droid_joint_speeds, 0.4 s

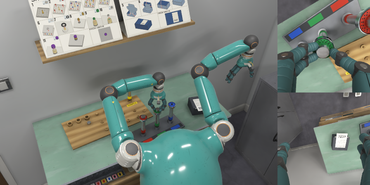R joints 133 23 79 88 61 115 -4, 341 -490 405, 0 0 -100, 0 100 0, 126, tips 0 -75 146, 12 74 147, -12 74 147. L joints 121 36 -81 94 -71 86 154, 429 -33 197, 0 -1 -100, 32 95 -1, 20, tips 0 19 146, 12 -18 147, -12 -18 147. Torso joints 452. Base. Camera -671 374 1376, 72 -19 -67, -26 -96 -1

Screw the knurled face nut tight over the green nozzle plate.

[0.00, 0.00, 0.00, 0.00, 0.00, 0.00, 0.00, 0.00, 0.000, 0.000, 0.000, 0.000, 0.000, 0.000, 0.000, 0.000, 0.000, -0.12, -0.04, 0.17, -0.01, -0.13, 0.13, -1.77, 0.98, 0.000, -0.024, -0.012, 0.000, 0.013, -0.009, 0.000, 0.015, -0.007, 0.000, 0.000, 0.000, 0.000]
